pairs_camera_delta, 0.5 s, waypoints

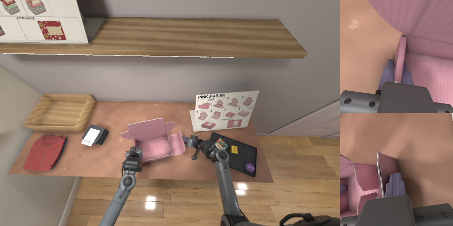R 98 183 853, -56 -6 82, 82 12 57, 0. L -234 243 836, -16 -16 97, 97 -20 12, 13. Base. Camera 878, 0 -49 -87

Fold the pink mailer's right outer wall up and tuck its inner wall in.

R: position x=-9 y=-1 z=+1 rotation rx=-0.1 ry=-10.1 rz=+8.0 grip=+1 | L: position x=+2 y=+8 z=+7 rotation rx=+2.2 ry=-0.7 rz=+1.0 grip=-9 | base forward=+0 left=+0 turn_left=+0.0
